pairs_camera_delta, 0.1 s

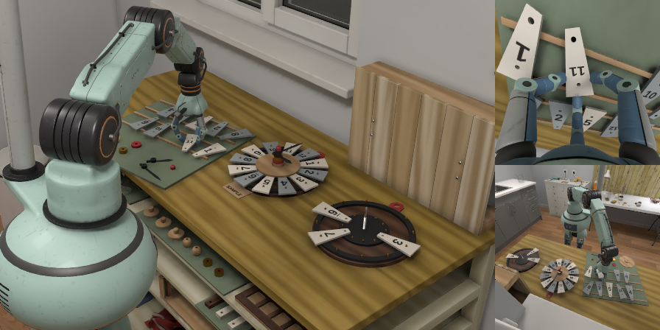R -165 -85 1991, 0 86 51, -64 -39 66, 39, tips 0 -27 146, 24 15 146, -24 13 146. Base. Camera 974, 0 -86 -51

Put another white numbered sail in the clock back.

position x=+0 y=-21 z=-12 grip=-16 thumb thumb_x=+0 thumb_y=+9 thumb_z=-3 index index_x=-11 index_y=-8 index_z=-5 middle middle_x=+12 middle_y=-7 middle_z=-5 | base forward=+0 left=+0 turn_left=+0.0
